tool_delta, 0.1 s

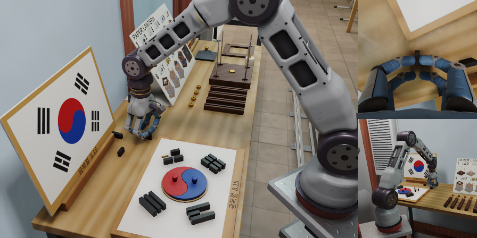R -113 653 869, 0 100 0, -59 0 -80, 6, tips 18 -11 131, 18 11 130, -18 11 130, -18 -11 130. Base. Camera 666, 0 57 82, 100 0 0

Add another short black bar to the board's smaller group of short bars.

R500501500500500500494t500502500i500495500m500496500r500505500 B500500500
